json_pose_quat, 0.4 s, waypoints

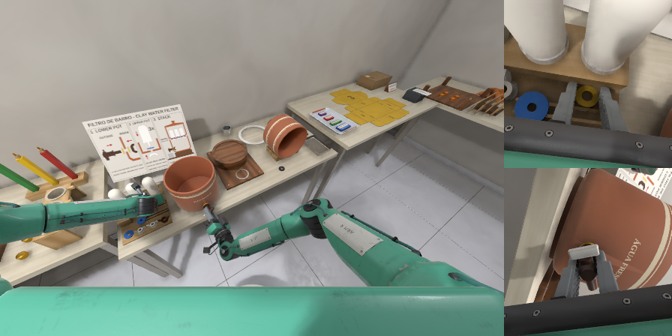R 508 204 54, 82 57 1, -32 45 83, 21. L 578 491 26, 56 33 -76, 51 -86 0, 30. Base. Head 0 48. Camera 133 3 770, 67 0 -75, 0 -100 0
{"right": {"position": [0.508, 0.204, 0.054], "rotation": [0.498, 0.132, 0.692, 0.507], "gripper": 0.021}, "left": {"position": [0.578, 0.491, 0.026], "rotation": [0.093, -0.904, -0.245, -0.337], "gripper": 0.030}, "base": [0.000, 0.000, 0.000], "head": [0.000, 0.838]}

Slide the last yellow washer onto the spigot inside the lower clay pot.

{"right": {"position": [0.509, 0.204, 0.054], "rotation": [0.495, 0.133, 0.692, 0.508], "gripper": 0.000}, "left": {"position": [0.577, 0.491, 0.028], "rotation": [0.093, -0.905, -0.245, -0.336], "gripper": 0.025}}
